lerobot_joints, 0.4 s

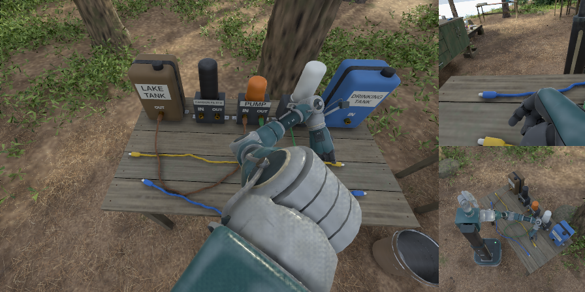R joints 30 29 104 71 -90 -99 149, -53 -619 858, -62 -25 -75, -39 92 2, 20, tips 15 23 124, 15 71 126, 6 44 74, -10 40 66, -21 39 59. Torso joints 751. Base. Head -53 56. Camera 94 -63 1460, 34 -44 -83, -80 -60 0
{"j1.pos": 29.7, "j2.pos": 29.3, "j3.pos": 104.1, "j4.pos": 71.4, "j5.pos": -89.5, "j6.pos": -98.9, "j7.pos": 149.4, "grip.pos": 21, "thumb_x.pos": 14.7, "thumb_y.pos": 22.7, "thumb_z.pos": 124.1, "index_x.pos": 14.9, "index_y.pos": 71.4, "index_z.pos": 125.6, "middle_x.pos": 6.4, "middle_y.pos": 43.6, "middle_z.pos": 74.2, "ring_x.pos": -10.1, "ring_y.pos": 40.1, "ring_z.pos": 65.9, "little_x.pos": -21.3, "little_y.pos": 38.9, "little_z.pos": 59.4, "t1.pos": 750.9, "forward.pos": 0.0, "left.pos": 0.0, "turn_left.pos": 0.0, "pan.pos": -53.0, "tilt.pos": 55.9}

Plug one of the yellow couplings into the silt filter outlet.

{"j1.pos": 28.1, "j2.pos": 28.6, "j3.pos": 104.9, "j4.pos": 71.0, "j5.pos": -88.2, "j6.pos": -96.3, "j7.pos": 149.1, "grip.pos": 21, "thumb_x.pos": 14.8, "thumb_y.pos": 22.5, "thumb_z.pos": 124.1, "index_x.pos": 14.8, "index_y.pos": 71.4, "index_z.pos": 125.4, "middle_x.pos": 6.3, "middle_y.pos": 43.0, "middle_z.pos": 74.0, "ring_x.pos": -10.2, "ring_y.pos": 40.0, "ring_z.pos": 65.9, "little_x.pos": -21.5, "little_y.pos": 39.5, "little_z.pos": 58.7, "t1.pos": 750.9, "forward.pos": 0.0, "left.pos": 0.0, "turn_left.pos": 0.0, "pan.pos": -52.9, "tilt.pos": 55.9}
